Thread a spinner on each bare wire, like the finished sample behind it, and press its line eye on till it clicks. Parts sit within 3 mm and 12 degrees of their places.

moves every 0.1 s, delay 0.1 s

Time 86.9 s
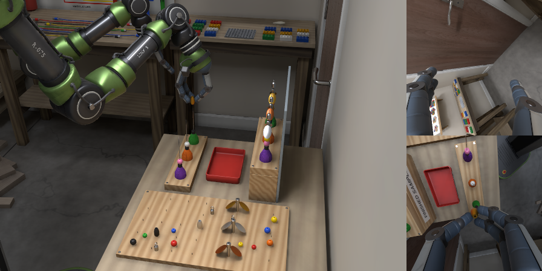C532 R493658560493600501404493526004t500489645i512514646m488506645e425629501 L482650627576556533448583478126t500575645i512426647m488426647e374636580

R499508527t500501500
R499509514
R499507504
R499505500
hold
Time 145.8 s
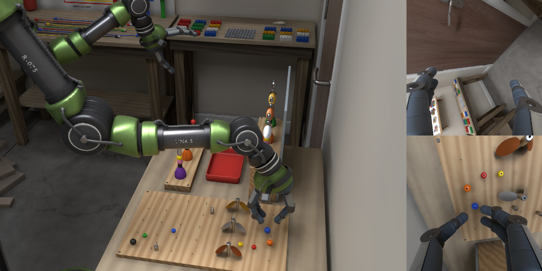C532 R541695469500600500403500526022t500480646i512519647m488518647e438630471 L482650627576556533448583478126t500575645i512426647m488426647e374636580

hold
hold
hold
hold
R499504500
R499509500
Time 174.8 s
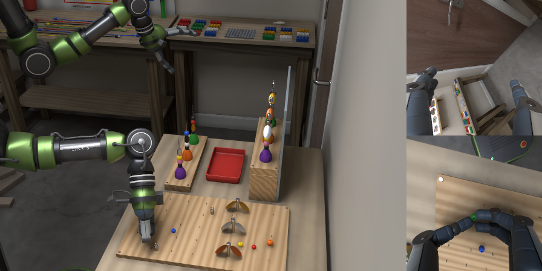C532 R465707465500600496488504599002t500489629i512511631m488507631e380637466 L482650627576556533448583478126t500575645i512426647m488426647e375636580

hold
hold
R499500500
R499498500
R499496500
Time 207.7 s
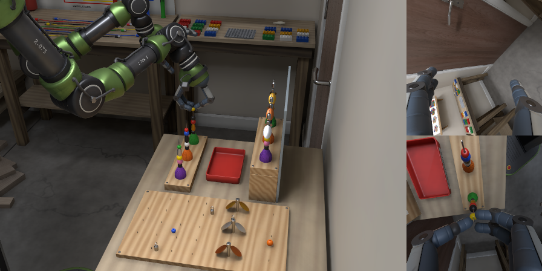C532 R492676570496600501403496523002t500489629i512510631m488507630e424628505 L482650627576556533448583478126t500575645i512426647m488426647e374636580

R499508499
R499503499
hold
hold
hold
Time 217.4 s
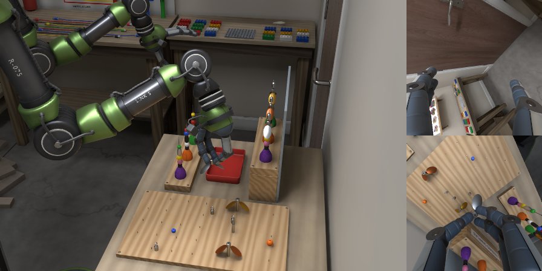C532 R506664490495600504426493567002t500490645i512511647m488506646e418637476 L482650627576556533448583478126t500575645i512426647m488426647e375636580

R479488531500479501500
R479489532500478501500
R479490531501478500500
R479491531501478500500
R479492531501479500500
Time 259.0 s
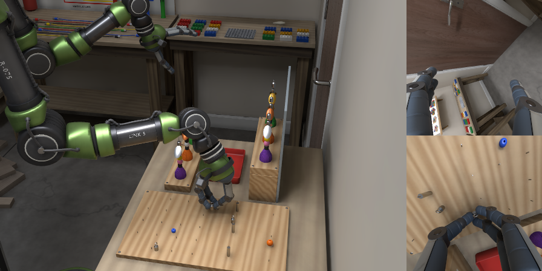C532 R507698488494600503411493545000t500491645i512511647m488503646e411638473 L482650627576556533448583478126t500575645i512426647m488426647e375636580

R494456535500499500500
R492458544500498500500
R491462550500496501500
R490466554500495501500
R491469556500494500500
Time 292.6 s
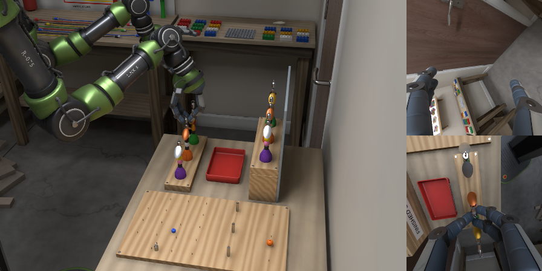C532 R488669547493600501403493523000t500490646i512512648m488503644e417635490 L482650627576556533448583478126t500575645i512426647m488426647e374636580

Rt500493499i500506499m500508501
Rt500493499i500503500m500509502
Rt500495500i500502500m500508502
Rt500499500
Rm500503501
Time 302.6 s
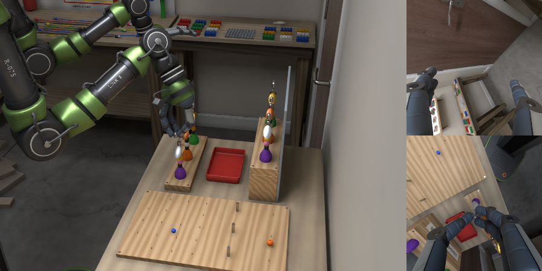C532 R483661517494600503414493551002t500490645i512510647m488507646e407638477 L482650627576556533448583478126t500575645i512426647m488426647e375636580

R502500519501491500500
R501502512
R500503507
R500503503
R500503501
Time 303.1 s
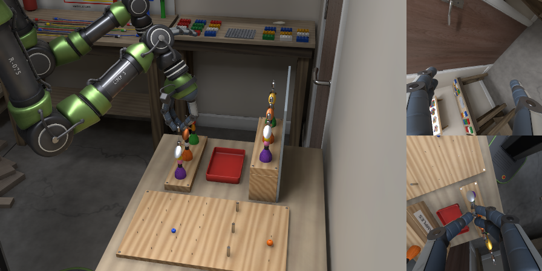C532 R484662524493600503410492542002t500490645i512510647m488507646e410638480 L482650627576556533448583478126t500575645i512426647m488426647e375636580

R499502499
R499501499500500499500
hold
hold
hold
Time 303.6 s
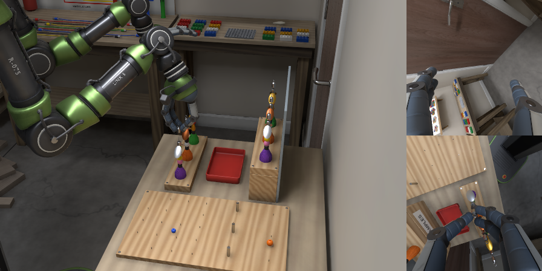C532 R485662524494600503409493542002t500490645i512510647m488507646e410638480 L482650627576556533448583478126t500575645i512426647m488426647e375636580

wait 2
R499504499
R498508498
R498509498
R498507499
R499505499
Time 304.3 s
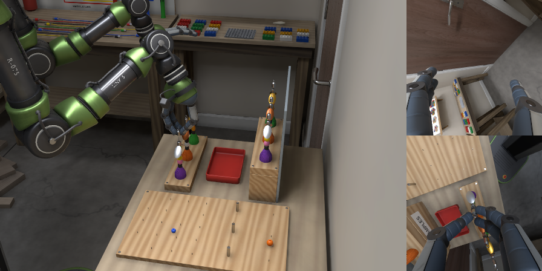C532 R484665524494600503409493542002t500490645i512510647m488507646e409638479 L482650627576556533448583478126t500575645i512426647m488426647e375636580

R499505500t500502499i500495498
R499505499
R499505500
hold
hold
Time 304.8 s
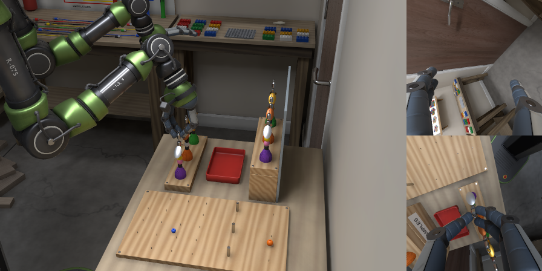C532 R484667524494600503409493542002t500490645i512510647m488507646e408638478 L482650627576556533448583478126t500575645i512426647m488426647e375636580

hold
Rt500501500i500496499
Ri500499500
Rt500499500i500501500m500501500
Rt500498500i500502500m500503500
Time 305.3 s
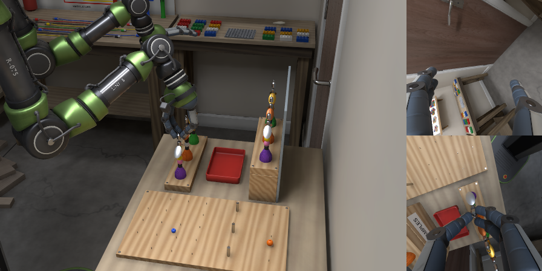C532 R484668524494600503409493542003t500489646i512510647m488507646e408638478 L482650627576556533448583478126t500575645i512426647m488426647e375636580

Rt500496499i500504499m500504500
Rm500504500
Rt500498500i500503500m500504501
hold
R499499499m500503501
R499497499t500499500
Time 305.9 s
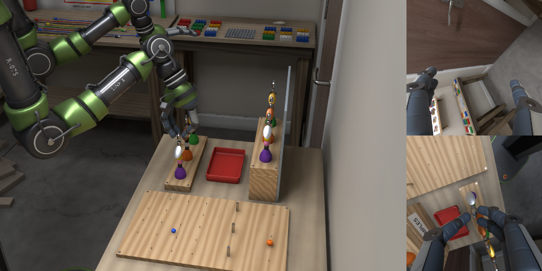C532 R484668524494600503409493542011t500485645i512514647m488512646e408638478 L482650627576556533448583478126t500575645i512426647m488426647e375636580

R499495500
R499494501
R499495501m500501500
hold
hold
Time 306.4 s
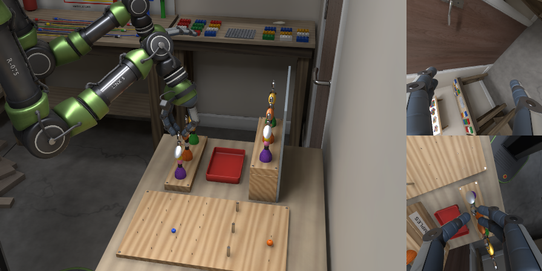C532 R484666524494600503409493542013t500484645i512515647m488514647e408638479 L482650627576556533448583478126t500575645i512426647m488426647e375636580

R499499499
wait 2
Rt500504500i500494500m500495500
hold
R499500500t500504500m500495500
Rt500505500i500494499m500495500
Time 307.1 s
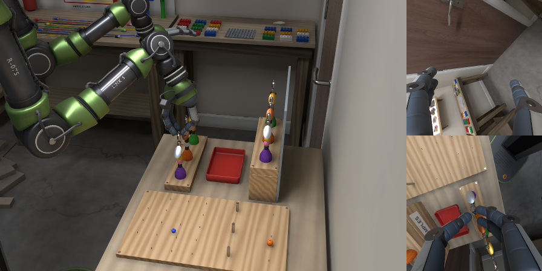C532 R484666524494600503409493542006t500487645i512510647m488511647e408638479 L482650627576556533448583478126t500575645i512426647m488426647e375636580

Ri500494499m500495500
Rt500505500i500495500m500495500
R499500499t500503500i500499500m500499500
Rt500502499i500498499m500498499
Rm500499499
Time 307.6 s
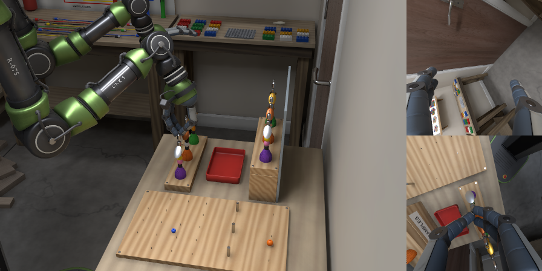C532 R484666525494600503409493542000t500492646i512506647m488505647e408638479 L482650627576556533448583478126t500575645i512426647m488426647e375636580

R500501499t500503499i500496499m500497499
Ri500496499
R499501499t500503499
R499502499t500503499i500495498m500498499
R499503499
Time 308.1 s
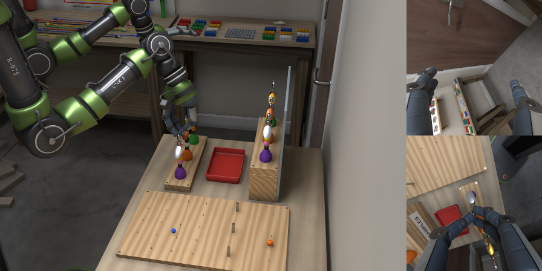C532 R484666524494600503409493542000t500494645i512506647m488504646e408638479 L482650627576556533448583478126t500575645i512426647m488426647e375636580

R499505499m500497499
R499507499
R499508499m500498499
R500509499t500503498
R500510499
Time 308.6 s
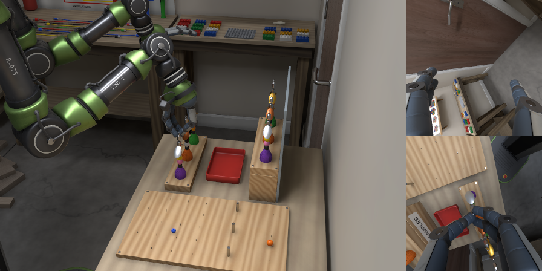C532 R484667525494600503409493542000t500494645i512506646m488503646e408638479 L481650627576556533448583478126t500575645i512426647m488426647e375636580

R500510499
R500510499
hold
R500508499
R500505499
R500502499
R499500499
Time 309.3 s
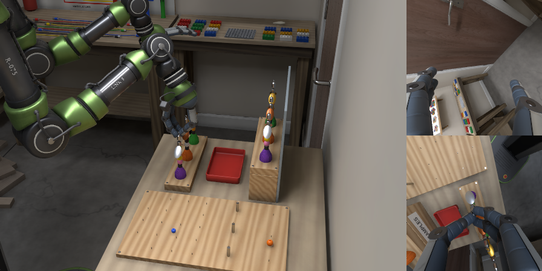C532 R484667525494600503409493542000t500494644i512506646m488503646e409638479 L481650627576556533448583478126t500575645i512426647m488426647e375636580

R499500499
R499500499
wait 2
Rt500502500i500498500m500499500
Rt500501500i500501500m500500501
Rt500499500i500502500m500502500
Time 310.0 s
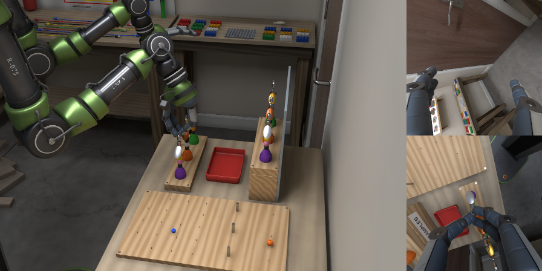C532 R484666525494600503409493542000t500494644i512507647m488504646e408638479 L482650627576556533448583478126t500575645i512426647m488426647e375636580

Rt500497500i500503500m500503500
Rt500495500i500504500m500504499
Rt500491500i500509500m500509500
Rt500489501i500509500m500509501
Rt500494501i500508500
Ri500503500m500504501
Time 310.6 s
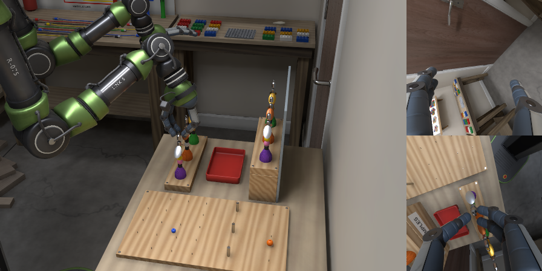C532 R484667524494600503409493542013t500484645i512515646m488512646e408638479 L482650627576556533448583478126t500575645i512426647m488426647e375636580

Ri500499500m500502500
R499501499i500498500
R499503499m500501500
R499505499
R500505499
R500504499
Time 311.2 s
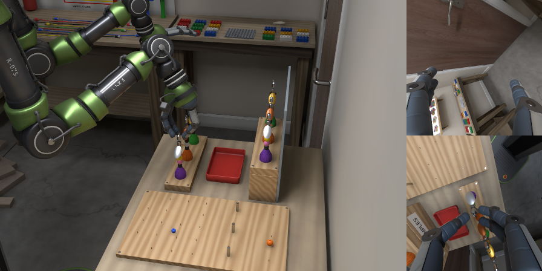C532 R484668524494600503409493542015t500483645i512516646m488515647e408638478 L482650627576556533448583478126t500575645i512426647m488426647e375636580

hold
hold
R499500500
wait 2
Rt500504500i500496500m500495500
hold
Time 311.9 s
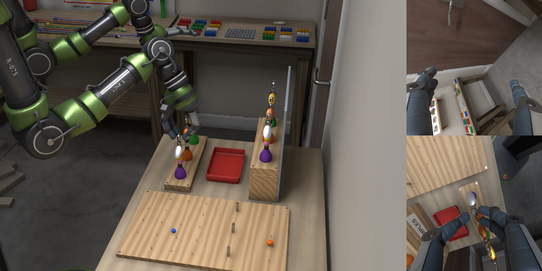C532 R484669524494600503409493542015t500483645i512515646m488515647e408638478 L482650627576556533448583478126t500575645i512426647m488426647e375636580

Rt500504500i500495500m500495500
Rt500504500i500495500m500495500
Rt500504500i500495500m500495500
Rt500504500i500501500m500495500
Rt500505500i500501500m500495500
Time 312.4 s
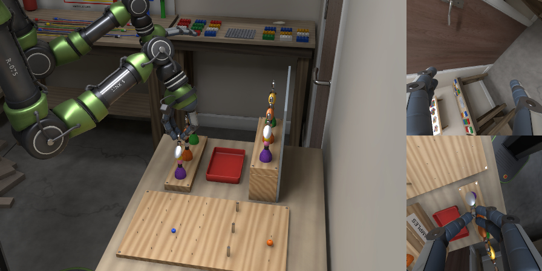C532 R484669524494600503409493542003t500489645i512511647m488508647e408638478 L482650627576556533448583478126t500575645i512426647m488426647e375636580

Rt500502499i500496499m500499499
Rt500504498i500492498m500498498
Rt500502498i500493498
Rt500504498i500493497m500498499
R499498499i500493498
R499497499i500494498
hold
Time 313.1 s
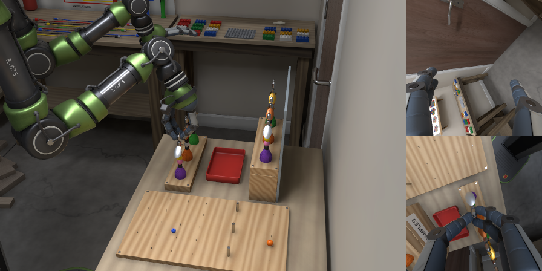C532 R484669524494600503409493542000t500490645i512510647m488503645e408638478 L482650627576556533448583478126t500575645i512426647m488426647e375636580

R499497499i500493497
Rt500506498m500499500
Ri500492497m500498500
Rt500507497i500491496m500497499
R499498500t500508497i500490496
Rt500509496i500489495m500497498
Rt500504498i500495498m500499499
Rt500499500i500501500m500501500
Rt500498500i500502500m500503501
Rt500497500i500503500m500504501
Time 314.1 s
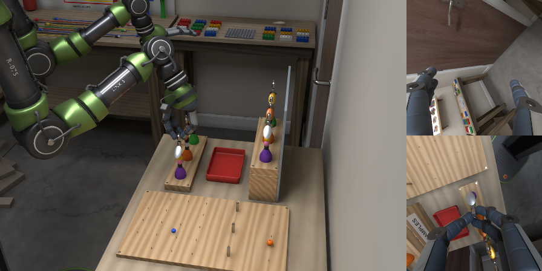C532 R484669524494600503409493542000t500490645i512511648m488501644e408638478 L482650627576556533448583478126t500575645i512426647m488426647e375636580

R499499499t500496500i500504500m500505501
Rt500492500i500507500m500511501
Ri500505499m500512501
Rm500510501
Rm500507501
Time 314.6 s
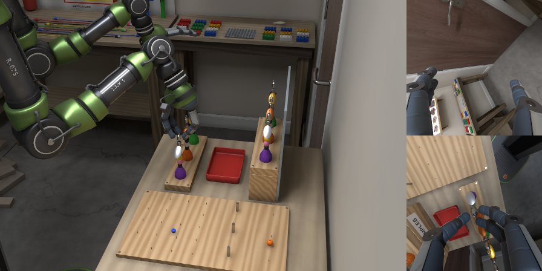C532 R484668524494600503409493542014t500483645i512517647m488511646e408638478 L482650627576556533448583478126t500575645i512426647m488426647e375636580

hold
R499496500
R499489500
R498476500
R495463500
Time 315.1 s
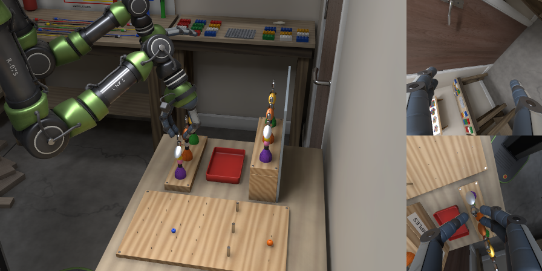C532 R484667524494600503409493542020t500481645i512518647m488518646e408638479 L482650627576556533448583478126t500575645i512426647m488426647e375636580

R490454501
R483450503
R481456503
R483467502
R489480501
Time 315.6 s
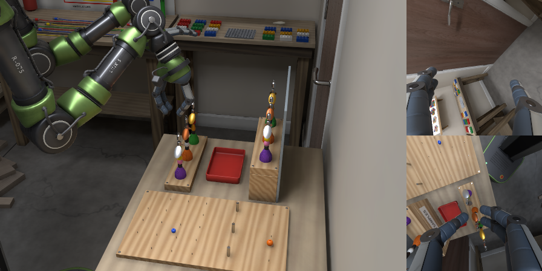C532 R480648525494600503409494542020t500481645i512518647m488518646e412637482 L482650627576556533448583478126t500575645i512426647m488426647e375636580

R494491500
hold
hold
hold
hold
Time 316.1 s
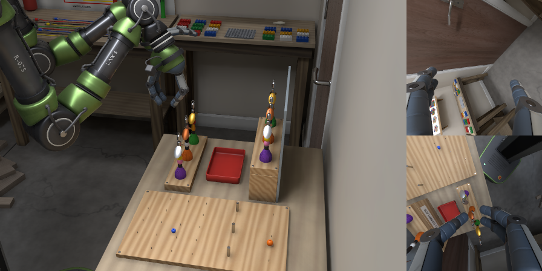C532 R477643526494600503409493542020t500481645i512518647m488518646e413637484 L482651627576556533448583478126t500575645i512426647m488426647e375636580

hold
hold
hold
hold
hold
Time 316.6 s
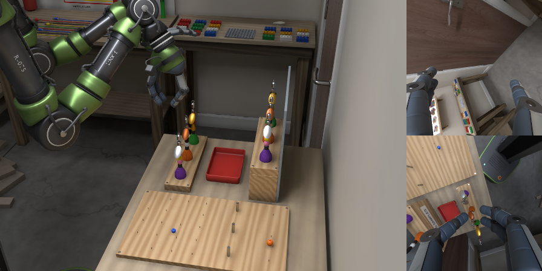C532 R477643526494600503409493542020t500481645i512518647m488518646e413637484 L482650627576556533448583478126t500575645i512426647m488426647e375636580

done
